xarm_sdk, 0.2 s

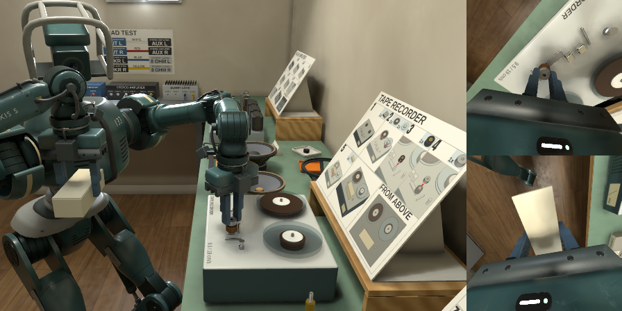R 322 -214 230, 0 0 -100, 82 57 0, 51. L 542 -1 137, 0 -1 -100, 34 94 -1, 20. Base. Camera 937 -617 561, -50 79 -35, 84 54 1
right.set_servo_cartesian([321.9, -214.2, 229.7, 179.8, 0.0, 124.5])
right.set_gripper_position(396)
left.set_servo_cartesian([542.0, -0.6, 137.1, -179.7, 0.1, 160.3])
left.set_gripper_position(157)
base.move(0.0, 0.0, 0.0)

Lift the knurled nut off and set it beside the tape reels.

right.set_servo_cartesian([321.7, -214.0, 230.1, 179.8, 0.0, 124.5])
right.set_gripper_position(320)
left.set_servo_cartesian([541.8, 0.7, 137.1, -179.9, -0.3, 171.8])
left.set_gripper_position(0)
base.move(-0.1, 0.0, 0.0)
